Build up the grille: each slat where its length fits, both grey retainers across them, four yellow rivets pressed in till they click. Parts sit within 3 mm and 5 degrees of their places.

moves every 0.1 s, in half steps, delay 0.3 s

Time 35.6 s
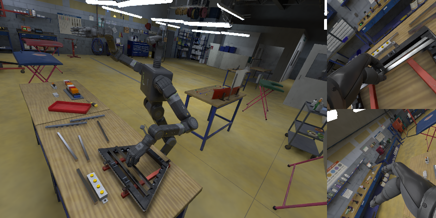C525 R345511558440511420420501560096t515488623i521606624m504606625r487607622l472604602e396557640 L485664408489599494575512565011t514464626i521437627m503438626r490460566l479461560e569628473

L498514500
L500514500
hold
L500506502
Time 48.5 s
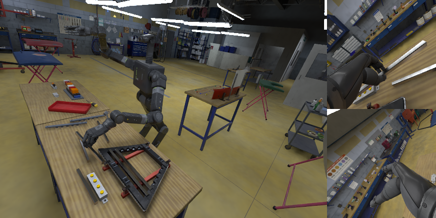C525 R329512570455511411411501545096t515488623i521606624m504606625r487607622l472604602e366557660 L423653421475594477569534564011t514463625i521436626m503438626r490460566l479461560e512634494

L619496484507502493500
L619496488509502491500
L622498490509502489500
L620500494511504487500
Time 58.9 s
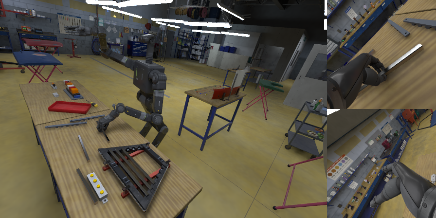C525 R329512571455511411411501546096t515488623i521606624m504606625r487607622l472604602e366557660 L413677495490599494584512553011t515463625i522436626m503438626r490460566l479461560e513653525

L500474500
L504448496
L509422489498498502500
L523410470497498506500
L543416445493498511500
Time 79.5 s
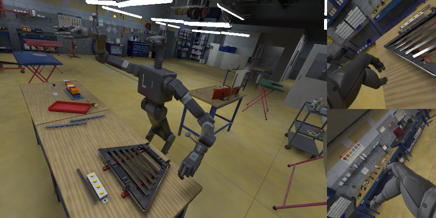C525 R358511499471512405404501529096t515488623i521606624m504606625r487607622l472604602e377558596 L555653388491599492565512575021t515471625i523435626m506435626r490460566l479461560e598619482

hold
hold
hold
hold
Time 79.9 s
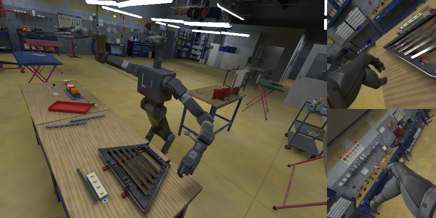C525 R357511502471511405404501529096t515488623i521606624m504606625r487607622l472604602e377557596 L554652389491599491565512575021t515471625i523435626m506435626r490460566l479461560e598619482

hold
hold
L480498502498500502500t500502500i501498500m500498500
L456498502494502505500
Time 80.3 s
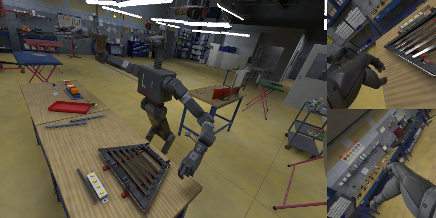C525 R358511500471511405404501529096t515488623i521606624m504606625r487607622l472604602e377557595 L554653388491599492565512575021t515471625i523435626m506435626r490460566l479461560e598619482

L430498503491502507500
L414498505489502509500
L396500506487502511500
L384500506487502511500
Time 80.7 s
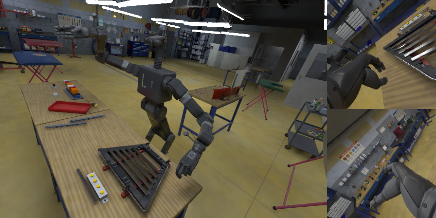C525 R358511501471511405404501529096t515488623i521606624m504606625r487607622l472604602e377557595 L550653389490599490565514575024t515473625i524434626m506434626r490460566l479461560e597620482

L376500504487504511500
L376498504489504509500
L376500506491504509500
L376500506493502507500
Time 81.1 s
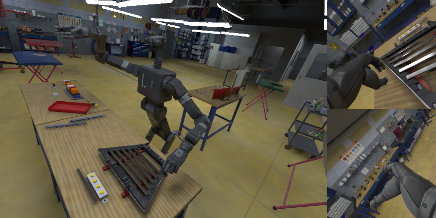C525 R358511501471511405404501529096t515488623i521606624m504606625r487607622l472604602e377557595 L531653389483597482565524572025t515473625i524433626m506433626r490460566l479461560e593625480

L376502504494502505500
L374502505496504502500
L376502502500504500500
L376502504502504498500
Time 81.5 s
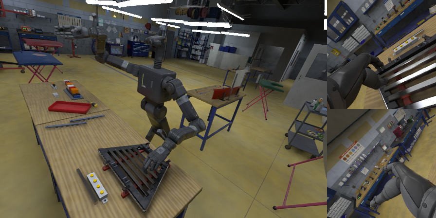C525 R357511501471511405404501529096t515488623i521606624m504606625r487607622l472604602e377557595 L506653390477595477565533569025t515473625i524433626m506433626r490460566l479461560e583631475

L376502504506504495500e390524465
L376504504507504493500
L376504502509502491500
L376506502509502489500
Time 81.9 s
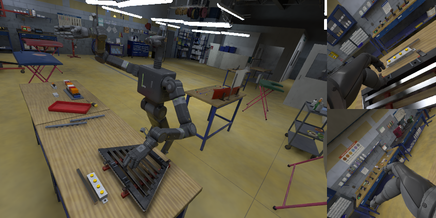C525 R357511501471511405404501529096t515488623i521606624m504606625r487607622l472604602e377557595 L478654390477595477567532567025t515473625i524433626m506433626r490460566l479461560e560638465

L376508502511504487500
L376510502513504485500
L380512502515504484500
L384518502515502484500
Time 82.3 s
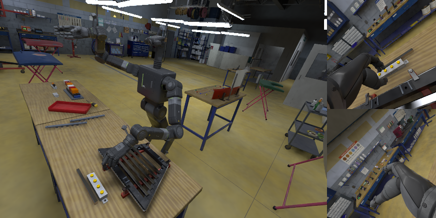C525 R357512501471511405404501529096t515488623i521606624m504606625r487607622l472604602e377557595 L456656391482597483570524568025t515473625i524433626m506433626r490460566l479461560e541638460

L404524502513502487500
L422528502511502489500
L454532501
L478530500502500496500
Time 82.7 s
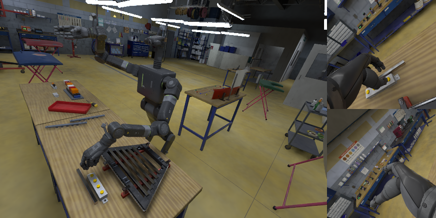C525 R357512501471511405404501529096t515488623i521606624m504606625r487607622l472604602e377557595 L430660391494600495573508567025t515473625i524433626m506433626r490460566l479461560e510627455

L498522500
hold
L504500500500500502500
hold
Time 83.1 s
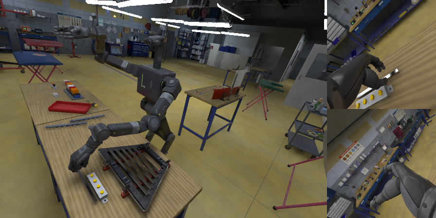C525 R357512501471511405404501529096t515488623i521606624m504606625r487607622l472604602e377557596 L421666392499600499574502567025t515473625i524433626m506433626r490460566l479461560e502623455

hold
L504512502
L506526501
L506542501
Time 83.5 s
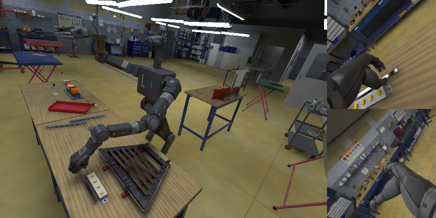C525 R357512501471511405404501529096t515488623i521606624m504606625r487607622l472604602e377557596 L421667392499600499574502567025t515473625i524433626m506433626r490460566l479461560e502623456

L502544500
L502538502
L502524502
L502512502
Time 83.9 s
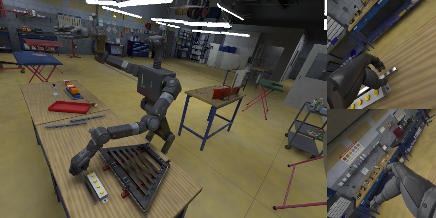C525 R357512501471511405404501529096t515488623i521606624m504606625r487607622l472604602e377557596 L421671392499600499574502567025t515473625i524433626m506433626r490460566l479461560e502624456

hold
hold
hold
hold
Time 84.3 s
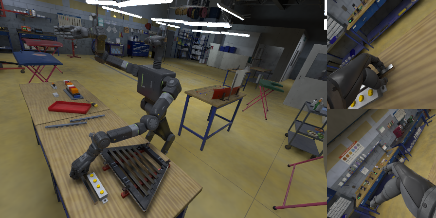C525 R357512501471511405404501529096t515488623i521606624m504606625r487607622l472604602e377557596 L421678392499600499574502567025t515473625i524433626m506433626r490460566l479461560e501624457

L504496500
L506496499
L506498499
hold
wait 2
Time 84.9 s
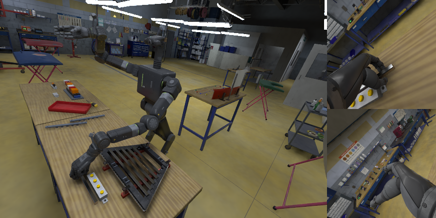C525 R357512501471511405404501529096t515488623i521606624m504606625r487607622l472604602e377557596 L421678392499600499574502567025t515473625i524433626m506433626r490460566l479461560e501624457

Lt501486499i497507500m498508501
Li497508499m498511498
Li498509499m499511497
Lt501491499i499511498m500513494
Lt501485497m500514493
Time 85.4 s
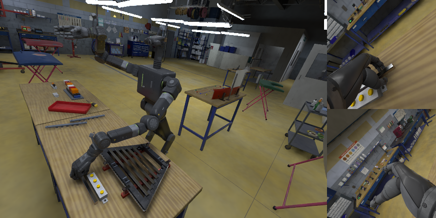C525 R357512501471511405404501529096t515488623i521606624m504606625r487607622l472604602e377557596 L422678391499600499574502567021t515471625i523434626m506434626r490460566l479461560e501624457

Lt502477494i499512497m500514493
Lt502471490m501514492
Lt502470489
Lt501470489
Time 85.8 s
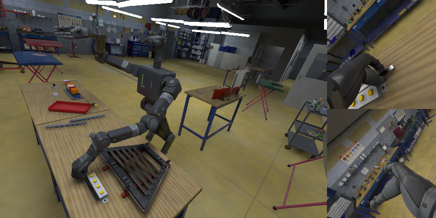C525 R357512501471511405404501529096t515488623i521606624m504606625r487607622l472604602e377557596 L422677391499600499574502567010t515467626i521441626m504443625r490460566l479461560e501624457

hold
hold
L502482500498498498500
L502464500496498496500
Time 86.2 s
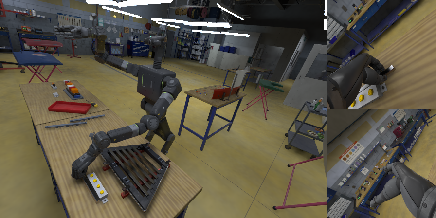C525 R357512501471511405404501529096t515488623i521606624m504606625r487607622l472604602e377557596 L422677392499600499574502567009t515466626i521441626m503442625r490460566l479461560e501624457

L502442500494500497500
L502434502496500496500
L502440502
L502456502
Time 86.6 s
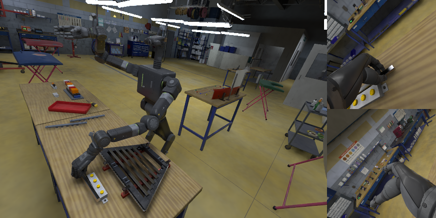C525 R357512501471511405404501529096t515488623i521606624m504606625r487607622l472604602e377557596 L422675391500600498574502567009t515466626i521441627m503442625r490460566l479461560e501624457

L502476502
hold
hold
hold
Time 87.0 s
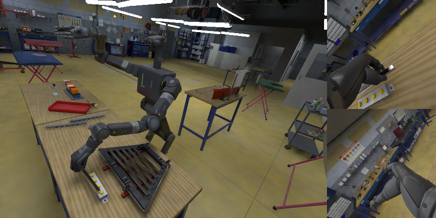C525 R357512501471511405404501529096t515488623i521606624m504606625r487607622l472604602e377557596 L422664391501600496574502567009t515466626i521441627m503442625r490460566l479461560e502623455

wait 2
L502482500
L506466501498500500500
L525450510495502507500
L550450521491502511500
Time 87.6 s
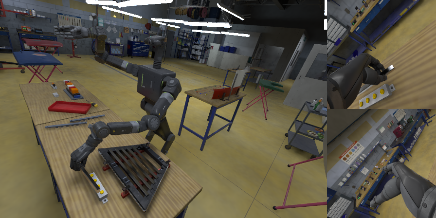C525 R357512501471511405404501529096t515488623i521606624m504606625r487607622l472604602e377557596 L422663392501600496574502567009t515466626i521441627m503442625r490460566l479461560e502623455

L584464534488502517500
L605480546484502522500
L618494553484502522500
L616498555486502521500
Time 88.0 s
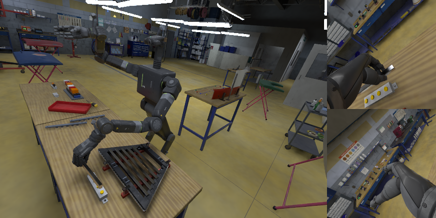C525 R357512501471511405404501529096t515488623i521606624m504606625r487607622l472604602e377557596 L426655393498600493574507567009t515466626i521441627m503442625r490460566l479461560e509626455

L612500559490504517500
L607500564495504513500
L603500568
L600500572502502502500
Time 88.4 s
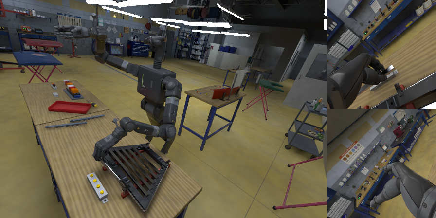C525 R357511501471511405404501529096t515488623i521606624m504606625r487607622l472604602e377557596 L449653403481596481572526564009t515466626i521441627m503442625r490460566l479461560e543642465

L596500577508502495500
L592498579513502491500
L589500582517502486500
L583504582518504482500
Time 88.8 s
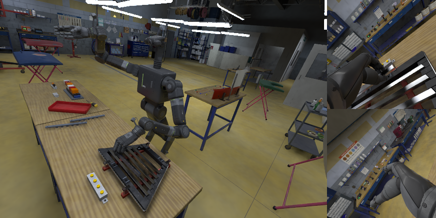C525 R357512501471511405404501529096t515488623i521606624m504606625r487607622l472604602e377557595 L467653415477595480572530562009t515466626i521440627m503442625r490460566l479461560e560643473

L574512581520504480500
L566520576520502480500
L548530558517500484500
L532538537513500489500
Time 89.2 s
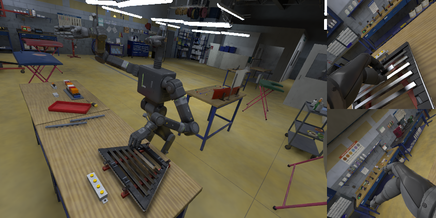C525 R357511501471511405404501529096t515488623i521606624m504606625r487607622l472604602e377557595 L486653433486599491576517563009t515466626i521440627m503442625r490460566l479461560e580637481

L516536519507502493500
L507528507
L500514502
L500506500
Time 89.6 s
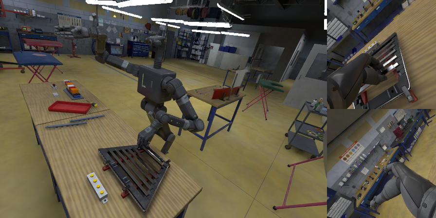C525 R357511501471511405404501529096t515488623i521606624m504606625r487607622l472604602e377557595 L496659443495600501577503563009t515466626i521440627m503442625r490460566l479461560e586635487

hold
hold
hold
hold
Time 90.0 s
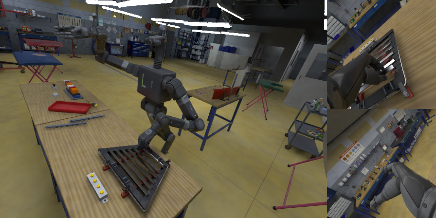C525 R357511501471511405404501529096t515488623i521606624m504606625r487607622l472604602e377557595 L496662444496600501578502563009t515466626i521440627m503442625r490460566l479461560e586635488

hold
L498500500
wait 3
L498506498
L498516498
L498522498
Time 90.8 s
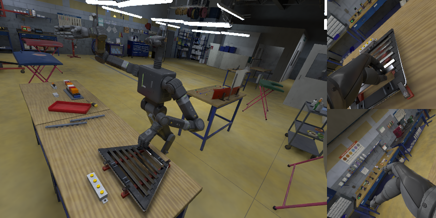C525 R357511501471511405404501529096t515488623i521606624m504606625r487607622l472604602e377557595 L496663444496600501578502563009t515466626i521440627m503442625r490460566l479461560e586635488

L500520500
L500518500
L500516500
L500514500
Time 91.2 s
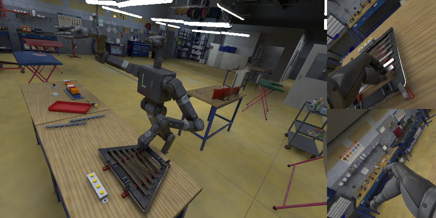C525 R357511501471511405404501529096t515488623i521606624m504606625r487607622l472604602e377557595 L495666443496600501578502563009t515466626i521440627m503442625r490460566l479461560e586636488

L500516500
hold
hold
Lt497489496
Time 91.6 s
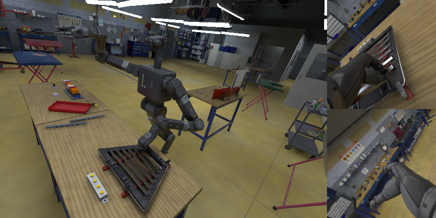C525 R358511501471511405404501529096t515488623i521606624m504606625r487607622l472604602e377557595 L496669444496600501578503563009t515466626i521441626m503443624r490460566l479461560e586636490

Lt498485493
Lt497484493
L500504500t498477490i500507498m501510494
L502492502t500467486
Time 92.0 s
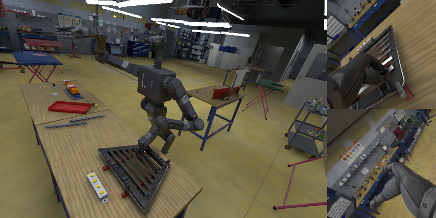C525 R358511501471511405404501529096t515488623i521606624m504606625r487607622l472604602e377557595 L495669444496600500578503563010t515468626i521443626m503444623r490460566l479461560e586637491

L502478502t500465484i499507497m501511494
L500468500
L500468498
L500480500
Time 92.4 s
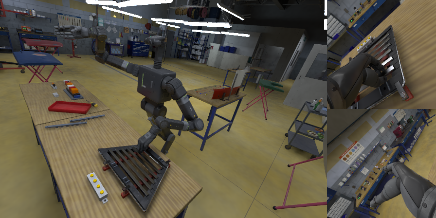C525 R357511501471511405404501529096t515488623i521606624m504606625r487607622l472604602e377557595 L495668444496600501578502563009t514467625i522442626m503443624r490460566l479461560e586637490

hold
hold
hold
L500504498502500502500
